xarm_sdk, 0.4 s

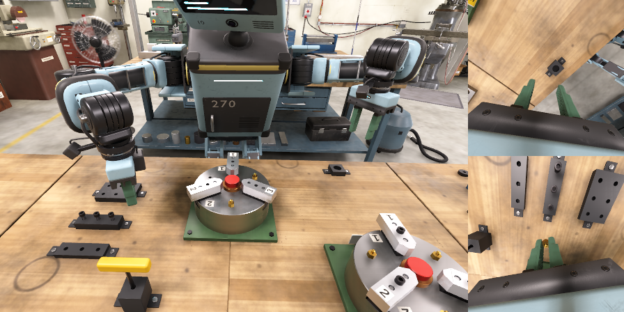R 590 -271 96, 0 0 -100, -94 -33 0, 12. L 410 345 171, 0 0 -100, -90 -44 0, 44. Base. Camera 1016 -58 480, -84 5 -54, 5 100 2
right.set_servo_cartesian([589.9, -271.0, 95.8, -179.8, -0.3, -70.9])
right.set_gripper_position(91)
left.set_servo_cartesian([410.0, 345.2, 170.6, -179.8, 0.0, -63.8])
left.set_gripper_position(338)
base.move(0.0, 0.0, 0.0)

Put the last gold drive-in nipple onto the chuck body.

right.set_servo_cartesian([539.1, -173.0, 107.8, -179.8, 0.0, -34.1])
right.set_gripper_position(0)
left.set_servo_cartesian([409.9, 345.0, 170.9, -179.8, 0.0, -63.8])
base.move(-0.1, 0.2, 0.0)
